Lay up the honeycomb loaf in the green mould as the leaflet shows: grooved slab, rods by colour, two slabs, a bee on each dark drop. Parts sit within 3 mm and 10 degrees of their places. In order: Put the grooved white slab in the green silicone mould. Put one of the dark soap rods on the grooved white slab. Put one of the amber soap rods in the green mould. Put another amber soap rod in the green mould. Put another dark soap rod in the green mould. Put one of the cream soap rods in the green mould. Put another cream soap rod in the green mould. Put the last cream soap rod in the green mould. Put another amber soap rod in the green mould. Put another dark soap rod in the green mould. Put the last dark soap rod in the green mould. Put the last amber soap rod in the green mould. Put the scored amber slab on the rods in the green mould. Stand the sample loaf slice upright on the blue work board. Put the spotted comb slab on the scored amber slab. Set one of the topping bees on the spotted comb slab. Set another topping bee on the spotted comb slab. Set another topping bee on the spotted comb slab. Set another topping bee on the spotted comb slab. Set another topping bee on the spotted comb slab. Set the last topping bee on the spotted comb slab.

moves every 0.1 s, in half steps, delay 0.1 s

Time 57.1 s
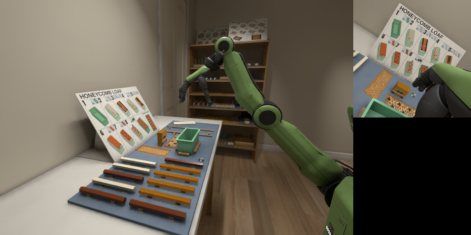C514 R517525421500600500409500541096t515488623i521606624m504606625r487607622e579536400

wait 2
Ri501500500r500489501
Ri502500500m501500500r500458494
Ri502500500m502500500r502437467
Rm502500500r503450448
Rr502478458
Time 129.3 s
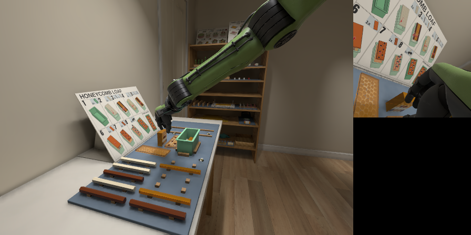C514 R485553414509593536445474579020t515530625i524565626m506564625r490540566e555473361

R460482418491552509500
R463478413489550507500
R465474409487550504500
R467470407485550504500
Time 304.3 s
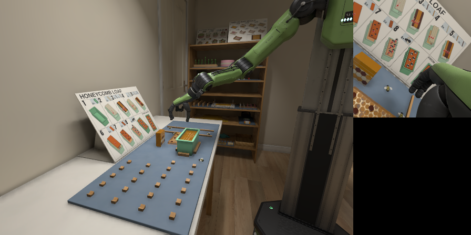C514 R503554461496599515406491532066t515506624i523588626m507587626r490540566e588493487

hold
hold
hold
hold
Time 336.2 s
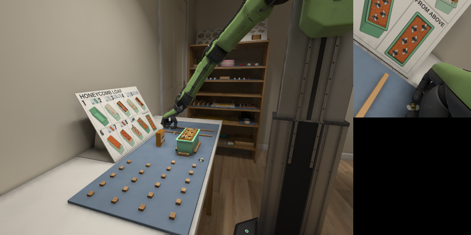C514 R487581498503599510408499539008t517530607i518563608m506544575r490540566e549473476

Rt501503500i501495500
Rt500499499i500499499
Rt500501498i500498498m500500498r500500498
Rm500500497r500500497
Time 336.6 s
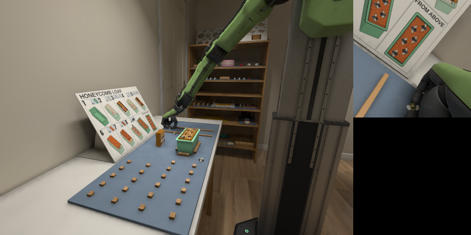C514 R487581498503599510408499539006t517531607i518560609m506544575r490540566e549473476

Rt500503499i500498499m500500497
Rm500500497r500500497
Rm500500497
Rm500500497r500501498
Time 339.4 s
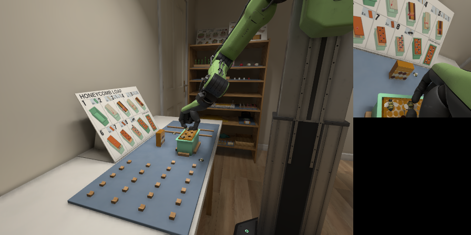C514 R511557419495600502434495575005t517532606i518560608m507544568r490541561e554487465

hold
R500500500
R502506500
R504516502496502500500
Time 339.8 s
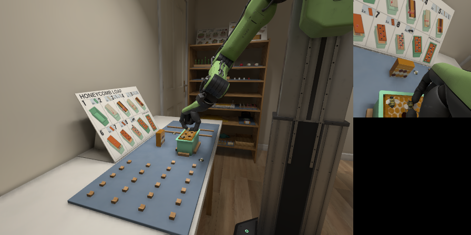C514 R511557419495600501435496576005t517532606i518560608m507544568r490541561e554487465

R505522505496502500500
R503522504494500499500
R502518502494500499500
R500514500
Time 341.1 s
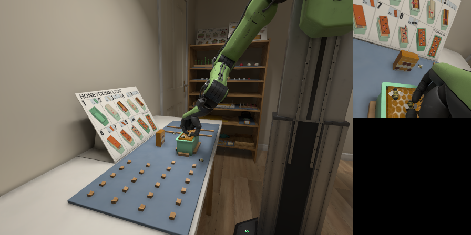C514 R512563419497600497434501575005t517532606i518560608m507544568r490541561e556488466

hold
hold
hold
R502500500
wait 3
Rt500501500i500498500
Rt500500501i500499500
Rt500498500i500502500
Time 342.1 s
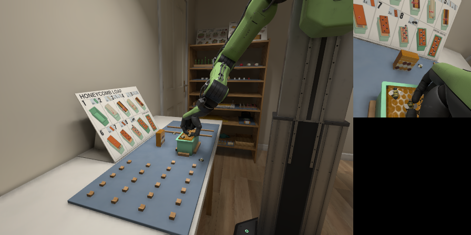C514 R512563419497600496434501575005t517532606i518560608m507544568r490541561e556488466

Rt500496501i500503500
Rt500497500i499504500
Rt500499500m500500503r500499502
R500500500m500500504r500499504
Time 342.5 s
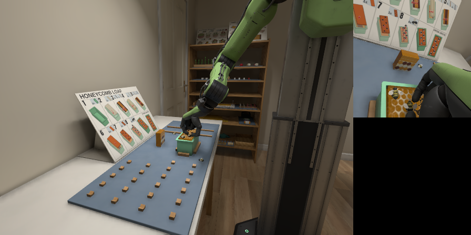C514 R512563419497600496434501575010t517529607i518563608m507544568r490541561e556488466

Rm500500505
Rr500500503
hold
hold
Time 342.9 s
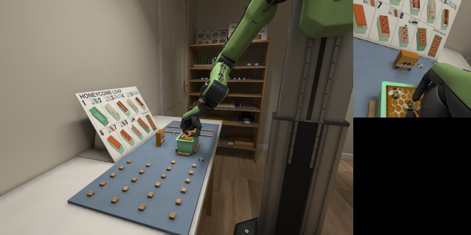C514 R512563419497600496434501575010t517529607i517564608m507544573r490540565e556488466

R500480500502500502500t500496500i500505500
R498462504503498506500
R483454522507488509500
R465458542511478509500
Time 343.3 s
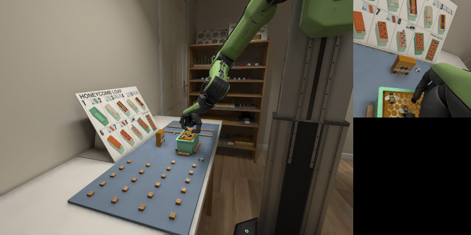C514 R512558420494600498433498574016t517525607i517569608m507544574r490540566e555486467

R448470562515466508500
R438484573518458504500
R436502579518452498500
R436516577515452492500
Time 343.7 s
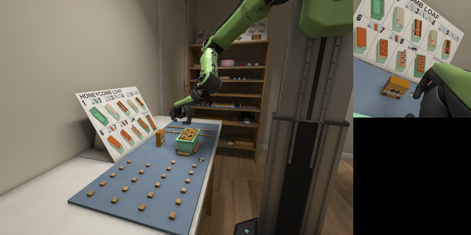C514 R500553434489599507416487553017t517525607i517569608m507544574r490540566e543469475

R444526574510454485500
R453532569506456481500
R463532558501458478500
R468528546495460477500
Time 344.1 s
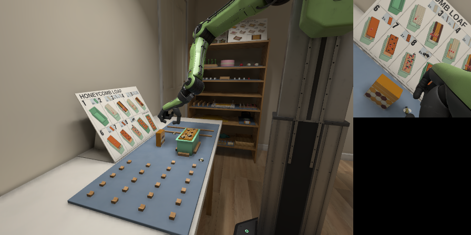C514 R489559449497599511402495521017t517525607i517569608m507544574r490540566e533452476

R474520533491460477500
R479512522489460476500
R482504512485460478500
R487498508482460480500
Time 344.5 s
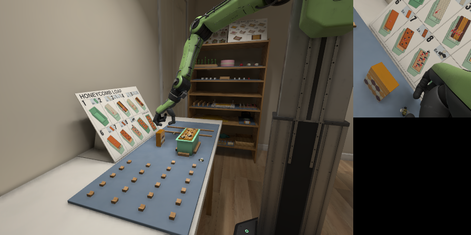C514 R484563456512599506401512491017t517525607i517569608m507544574r490540566e529447474

R491490505482462482500
R496484503482464484500
R500482502485470488500
R502484500489478493500
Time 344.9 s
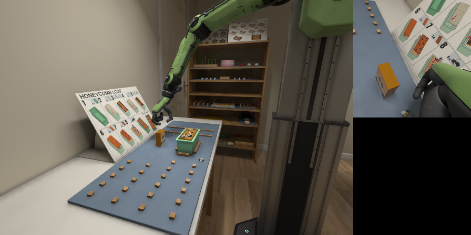C514 R482561457524597499410522463017t517525607i517569608m507544574r490540566e527446473

R502490500493490495500
hold
R500500498
hold
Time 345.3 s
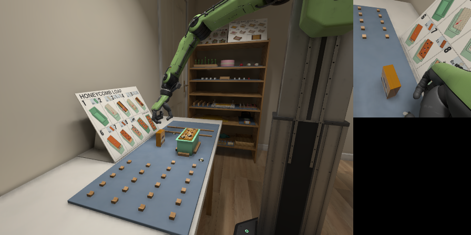C514 R483559457527596497413523456017t517525607i517569608m507544574r490540566e527446473

B500500501
B500500508
B500500520
R500500498500498500500 B500500536
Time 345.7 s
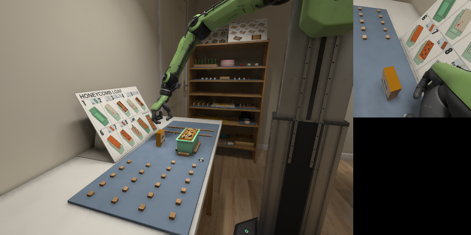C514 R482559455527596497414523455017t517525607i517569608m507544574r490540566e527446472

B500500549
R499500496 B500500560
R500500496 B500500568
B500500573
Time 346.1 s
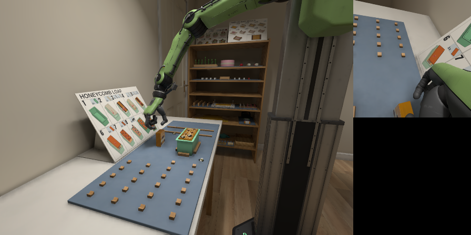C514 R477559431527596501422522442017t517525607i517569608m507544574r490540566e520446458

R500498498 B500500575
B500500574
B500500571
B500500564
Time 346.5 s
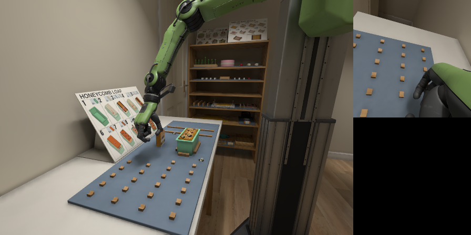C514 R476559396526596507437523426017t517525607i517569608m507544574r490540566e512445432

R502500502 B500500553
B500500541
R500500504 B500500527
B500500513
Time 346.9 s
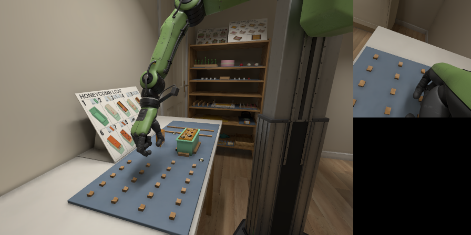C514 R481559373525596511448523418017t517525607i517569608m507544574r490540566e510445412

R500502504 B495500500
B483500490
R500500504 B469501483
B457501476
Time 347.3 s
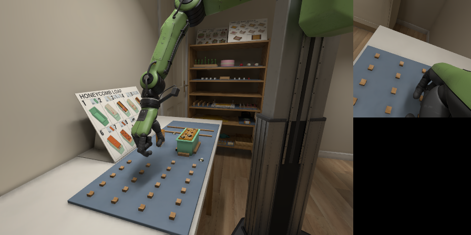C514 R480559378525596512448523418017t517525607i517569608m507544574r490540566e510446413

R499498512 B447501472
B440502470
B437502467
R502500500 B438502468
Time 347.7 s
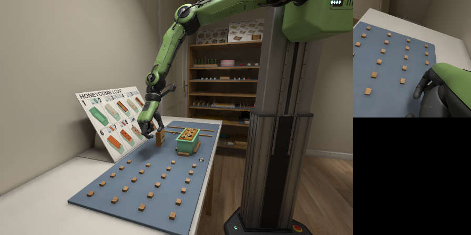C514 R477559415526596509441523423017t517525607i517569608m507544574r490540566e510446444

B442502471
B449501475
B460501480
B472500486
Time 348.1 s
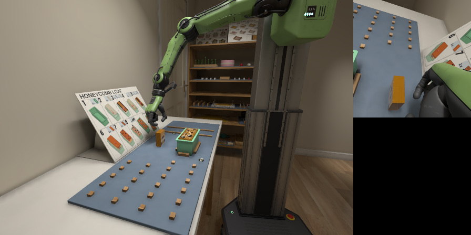C514 R478559452526596506435522427017t517525607i517569608m507544574r490540566e514446480

R499500490 B486500493
R499500490
hold
hold
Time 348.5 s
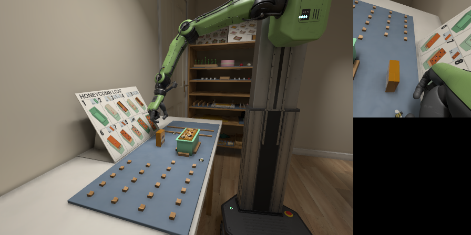C514 R478559460526596506433522429017t517525607i517569608m507544574r490540566e515446491

hold
hold
R500514502501500510500
R500532500501502520500
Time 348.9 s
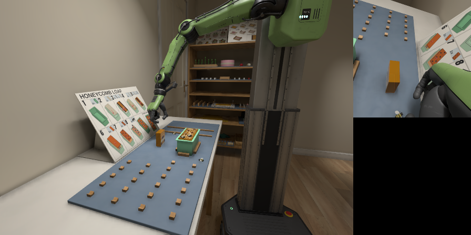C514 R478559460525597506433522429017t517525607i517569608m507544574r490540566e515446490

R504548499503504527500
R506560501504504529500
R506562501501502522500
R504558500496502514500
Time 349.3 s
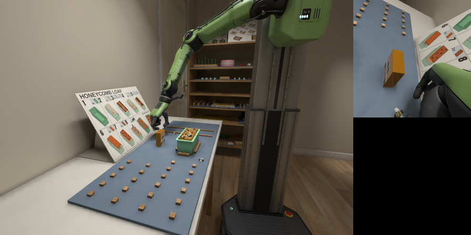C514 R478570460507599507429510431017t517525607i517569608m507544574r490540566e522456496

R502548500495500507500
R502538498497500506500
R500526498498500504500
R500518498498500504500
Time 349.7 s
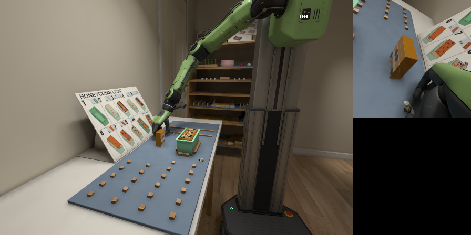C514 R479580460501600504428504431017t517525607i517569608m507544574r490540566e530470497

R500510500
hold
hold
Rt500505500i500496500
Ri500495500
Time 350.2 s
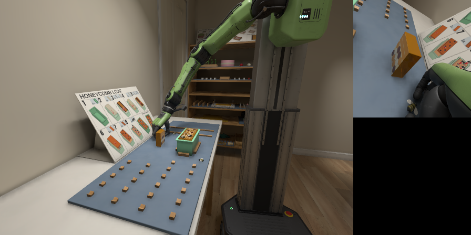C514 R478581460500600503428502431016t517525607i518569608m507544574r490540566e532473495

Ri500495500
Ri500495500
Rt500501500i501495500
Rt500501500i501495500
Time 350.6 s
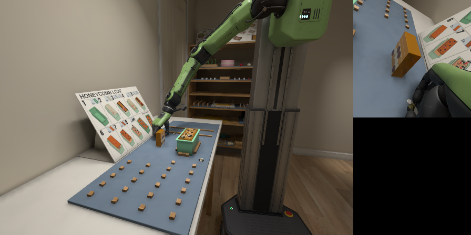C514 R478581460500600504428502431009t517530607i518564608m507544574r490540566e532473495

Rt500503500i501495500
Rt500504500i500498500
Rt500501499i500499499
Ri500498498m500500498r500500498
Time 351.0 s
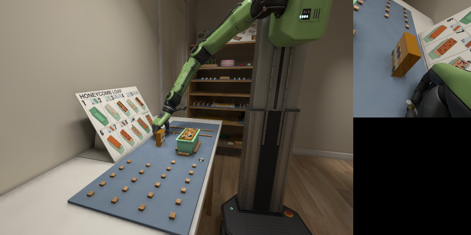C514 R478581460500600503428502431006t517531607i518560608m507544574r490540566e532473495

Rm500500497r500500497
Rt500502499i500497499m500500497
Rm500500497r500500497
hold
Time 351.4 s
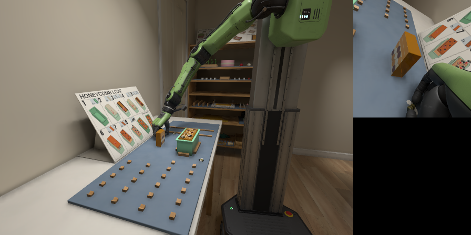C514 R478581460500600504428503431006t517531606i518560607m507544571r490540563e532473496

hold
R500480500502500496500
R498460502505502495500
R497452506512512498500
